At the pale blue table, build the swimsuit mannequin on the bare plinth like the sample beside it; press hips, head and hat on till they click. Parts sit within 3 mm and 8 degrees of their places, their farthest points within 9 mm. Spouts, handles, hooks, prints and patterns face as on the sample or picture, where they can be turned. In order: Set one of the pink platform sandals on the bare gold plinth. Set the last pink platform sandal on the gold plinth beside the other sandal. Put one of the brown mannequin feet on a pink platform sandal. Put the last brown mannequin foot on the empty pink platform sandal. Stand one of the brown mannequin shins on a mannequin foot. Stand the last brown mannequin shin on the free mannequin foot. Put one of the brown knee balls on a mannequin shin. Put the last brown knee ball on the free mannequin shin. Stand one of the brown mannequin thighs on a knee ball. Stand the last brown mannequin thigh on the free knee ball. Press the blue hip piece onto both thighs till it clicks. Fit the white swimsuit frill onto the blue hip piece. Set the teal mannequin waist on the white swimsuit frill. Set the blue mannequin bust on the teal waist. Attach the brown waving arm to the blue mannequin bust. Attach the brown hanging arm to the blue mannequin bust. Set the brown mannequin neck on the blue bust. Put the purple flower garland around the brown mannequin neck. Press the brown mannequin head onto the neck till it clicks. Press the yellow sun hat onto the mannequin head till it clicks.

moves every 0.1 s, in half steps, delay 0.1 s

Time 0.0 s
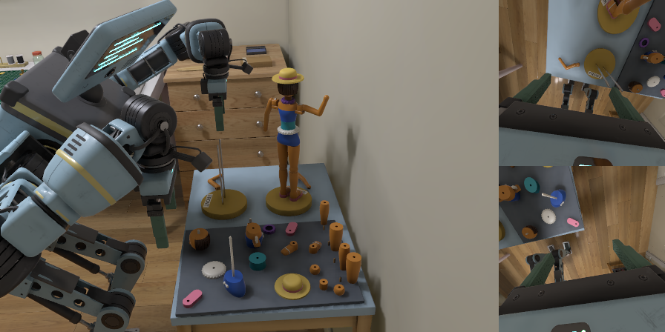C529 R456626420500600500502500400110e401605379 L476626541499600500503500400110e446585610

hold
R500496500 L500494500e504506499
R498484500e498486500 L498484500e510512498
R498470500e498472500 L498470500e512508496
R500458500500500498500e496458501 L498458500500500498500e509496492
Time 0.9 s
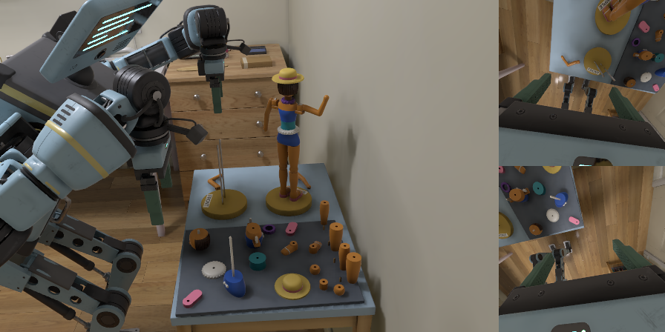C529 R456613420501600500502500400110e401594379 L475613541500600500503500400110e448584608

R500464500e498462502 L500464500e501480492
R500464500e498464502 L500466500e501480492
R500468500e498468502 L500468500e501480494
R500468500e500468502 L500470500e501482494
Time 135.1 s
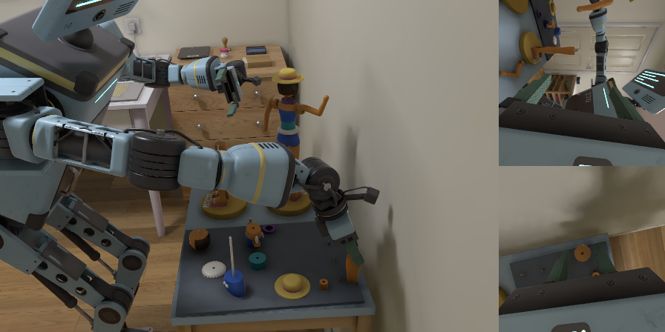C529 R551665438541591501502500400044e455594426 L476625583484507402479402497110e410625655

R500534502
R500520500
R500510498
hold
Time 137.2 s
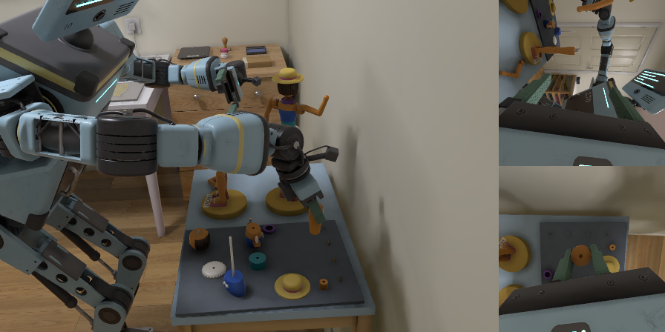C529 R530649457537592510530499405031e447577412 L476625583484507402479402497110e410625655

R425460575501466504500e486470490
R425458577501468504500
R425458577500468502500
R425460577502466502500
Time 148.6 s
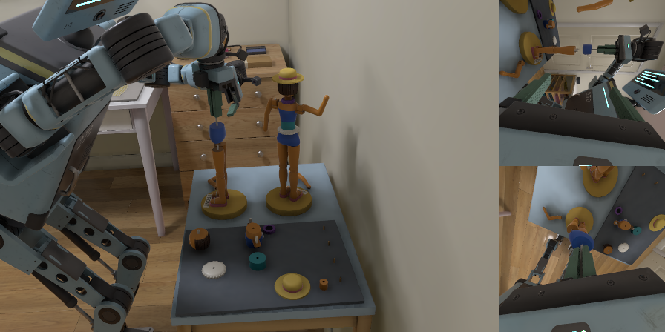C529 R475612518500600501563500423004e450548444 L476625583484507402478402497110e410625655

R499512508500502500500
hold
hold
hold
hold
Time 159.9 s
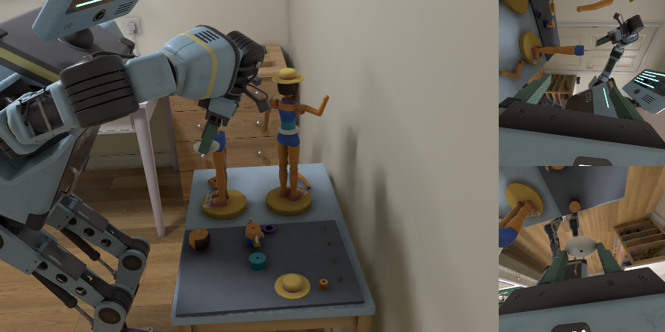C529 R471607471457590501498500400054e441556414 L476625582484507402479402497110e410625655

R504446590500506500500e523468569
R505456594500506500500e522470575
R504464599500506500500e523478579
R504474603500506500500e521484584
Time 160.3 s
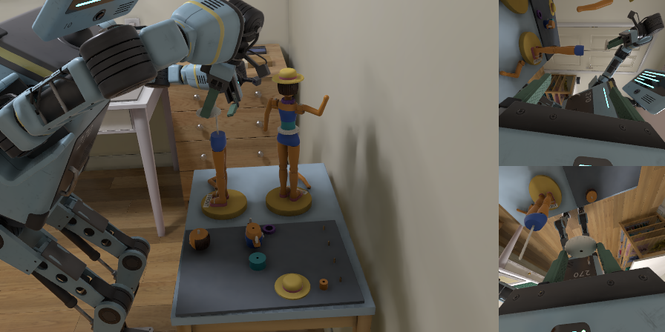C529 R472596491457590502494500400054e446549428 L476625583484507402479402497110e410625655

R504482603502506500500e520488586
R504492599502504500500
R504502590500504500500
R504514564500504500500e520526549
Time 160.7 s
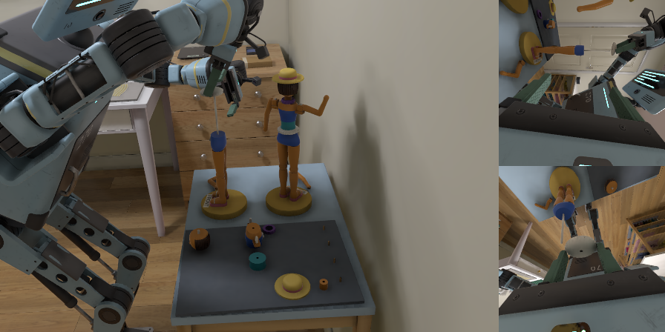C529 R473592513457590504490500400054e450547447 L476625583484507402479402497110e410625655

R502522536e518528523
R500518514
R501506504
hold
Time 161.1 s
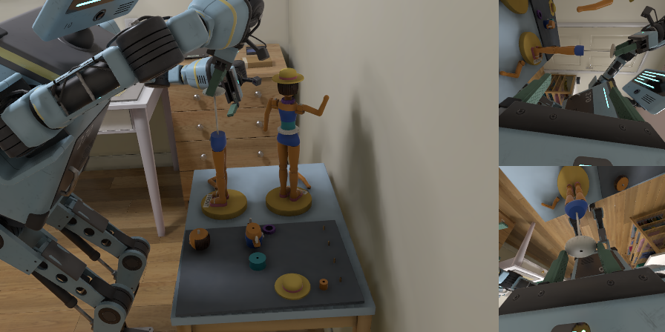C529 R473596520457590504489500401054e453551454 L476625582484507402479402497110e410625655

hold
hold
R500506500
R500512500
R500514500
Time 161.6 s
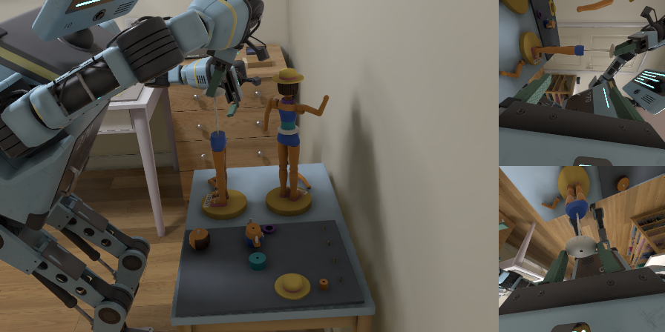C529 R473597521458590505489500401054e454551454 L476625583484507402479402497110e410625655

R500518498
R500530498
R500544500
R500558500
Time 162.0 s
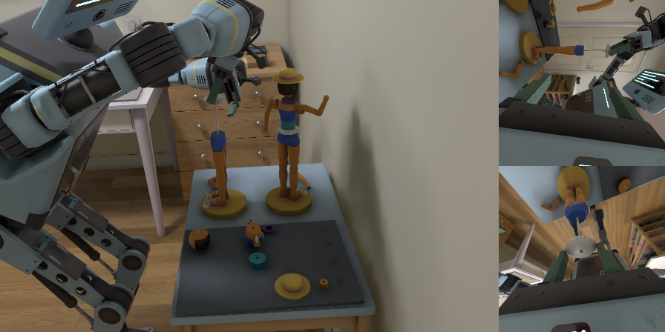C529 R473601520458590505489500401054e454553453 L476625583484507402479402497110e410625655

R500568500e509526491
R500572500e509526494
R500568500e510528496
R500554500e508524497
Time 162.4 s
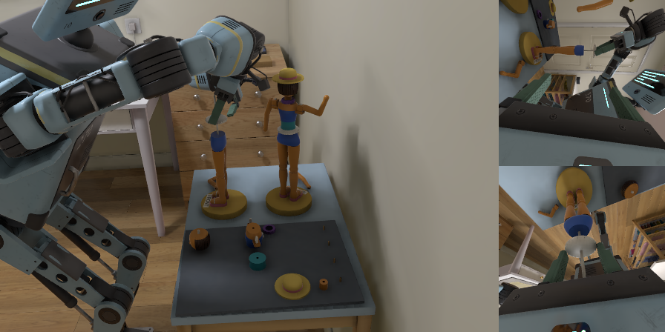C529 R473617520457590505489500401054e457559452 L476625583484507402478402497110e410625655

R500538500e506518499
R500524500e504512499
R500518500e502508500
hold
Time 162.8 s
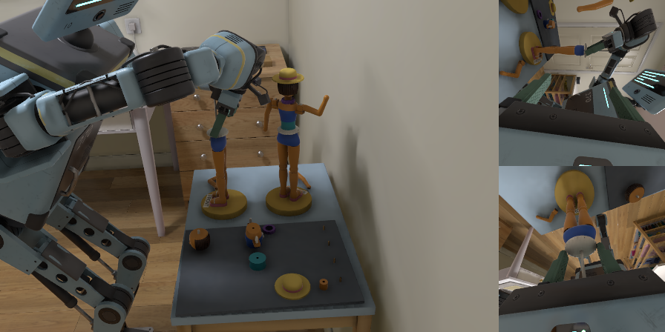C529 R473624520457590505489500401054e458563452 L476625583484507402479402497110e410625655

R500502500
hold
hold
R500502500500500500507
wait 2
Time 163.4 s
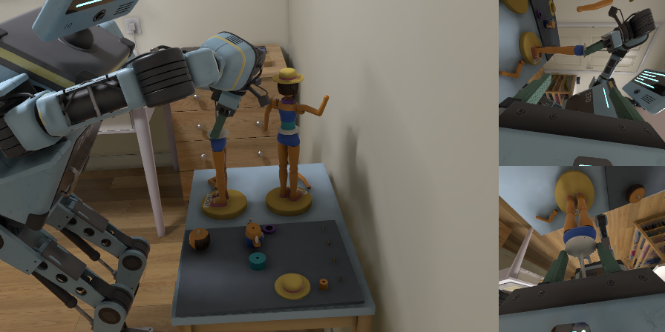C529 R473625520458590505489500401059e458564452 L476625583484507402479402497110e410625655

hold
R504490501
R512474500
R521460495502500498500
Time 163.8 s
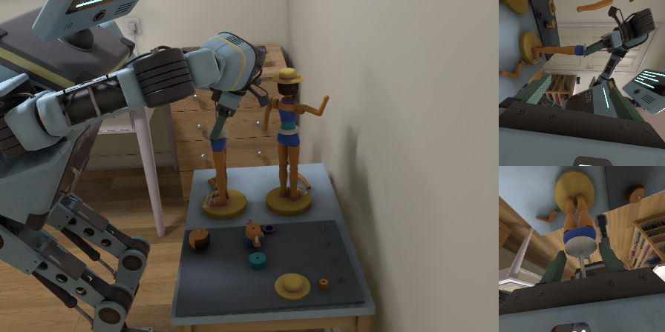C529 R473624520457590505489500401061e458564452 L476625583484507402479402497110e410625655

R528454485506496497500
R531472465515486490500
R530508434527474477500e486500413
R530534412535464466500
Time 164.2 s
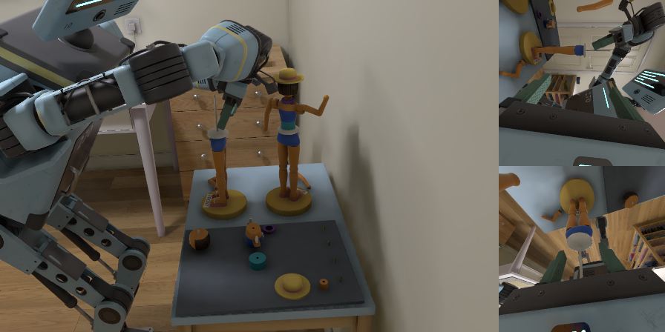C529 R479617517461592507494505400061e457562449 L476625583484507402479402497110e410625655

R529542404536460462500
R528544406534458460500
R528544406530458457500e449544381
R528546408525460455500e440544390
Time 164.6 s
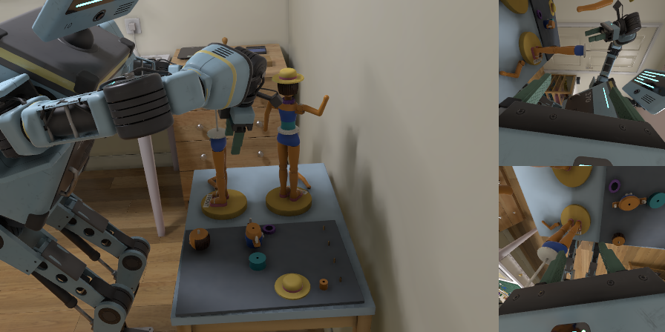C529 R485625497482595524527528408061e451568421 L476625582484507402479402497110e410625655

R528548408521462456500e436544403
R527552413519462456500
R524558419515464457500
R522562424511468458500
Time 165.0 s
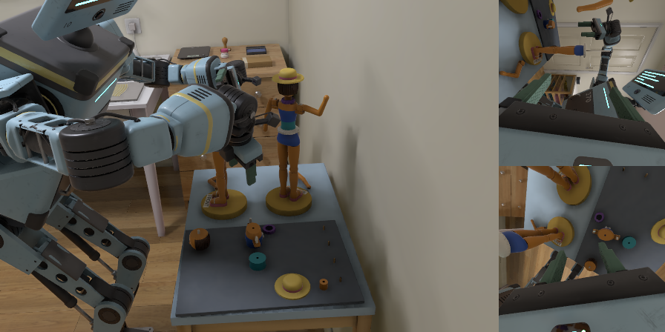C529 R491635478504592539561528426061e437578400 L476625583484507402479402497110e410625655

R521566430508472460500
R518572438506476465500
R516578447505480469500e462540476
R513582457502486475500e475534486
